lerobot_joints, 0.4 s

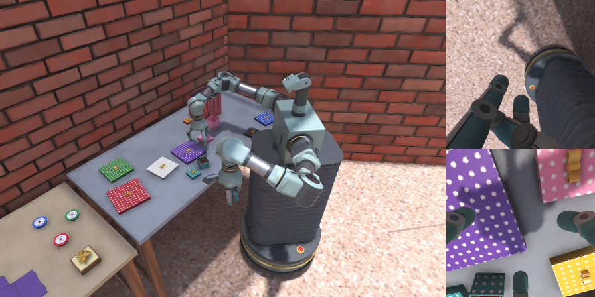R joints 103 37 -102 96 -110 104 32, 507 -191 888, -6 1 -100, -99 12 6, 90, tips 0 -58 147, 42 24 147, -45 26 147. L joints 143 64 -117 97 -119 139 -68, 402 422 1085, 0 0 -100, 69 -72 0, 32, tips 0 -34 130, 16 -14 157, -15 -7 155. Torso joints 258. Base. Camera 487 1148 1936, -6 -76 -64, -100 9 -1
{"right_j1.pos": 102.8, "right_j2.pos": 37.1, "right_j3.pos": -101.8, "right_j4.pos": 96.3, "right_j5.pos": -109.9, "right_j6.pos": 103.8, "right_j7.pos": 31.5, "right_grip.pos": 63, "right_thumb_x.pos": 0.0, "right_thumb_y.pos": -57.8, "right_thumb_z.pos": 147.1, "right_index_x.pos": 42.4, "right_index_y.pos": 24.4, "right_index_z.pos": 146.8, "right_middle_x.pos": -45.1, "right_middle_y.pos": 26.0, "right_middle_z.pos": 147.0, "left_j1.pos": 143.1, "left_j2.pos": 63.9, "left_j3.pos": -117.2, "left_j4.pos": 96.8, "left_j5.pos": -119.2, "left_j6.pos": 139.4, "left_j7.pos": -68.1, "left_grip.pos": 22, "left_thumb_x.pos": 0.0, "left_thumb_y.pos": -33.6, "left_thumb_z.pos": 130.0, "left_index_x.pos": 16.4, "left_index_y.pos": -14.4, "left_index_z.pos": 156.6, "left_middle_x.pos": -14.7, "left_middle_y.pos": -7.4, "left_middle_z.pos": 155.4, "t1.pos": 258.2, "forward.pos": 0.0, "left.pos": 0.0, "turn_left.pos": 0.0}

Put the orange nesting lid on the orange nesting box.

{"right_j1.pos": 106.0, "right_j2.pos": 46.4, "right_j3.pos": -109.8, "right_j4.pos": 85.0, "right_j5.pos": -109.4, "right_j6.pos": 101.8, "right_j7.pos": -13.6, "right_grip.pos": 40, "right_thumb_x.pos": 0.0, "right_thumb_y.pos": -43.5, "right_thumb_z.pos": 145.3, "right_index_x.pos": 25.0, "right_index_y.pos": 14.3, "right_index_z.pos": 132.4, "right_middle_x.pos": -28.5, "right_middle_y.pos": 16.2, "right_middle_z.pos": 134.3, "left_j1.pos": 143.1, "left_j2.pos": 63.9, "left_j3.pos": -117.2, "left_j4.pos": 96.7, "left_j5.pos": -119.2, "left_j6.pos": 139.4, "left_j7.pos": -68.1, "left_grip.pos": 23, "left_thumb_x.pos": 0.0, "left_thumb_y.pos": -33.3, "left_thumb_z.pos": 130.1, "left_index_x.pos": 16.5, "left_index_y.pos": -14.4, "left_index_z.pos": 156.8, "left_middle_x.pos": -15.0, "left_middle_y.pos": -7.8, "left_middle_z.pos": 155.3, "t1.pos": 258.2, "forward.pos": 0.1, "left.pos": 0.0, "turn_left.pos": 0.0}
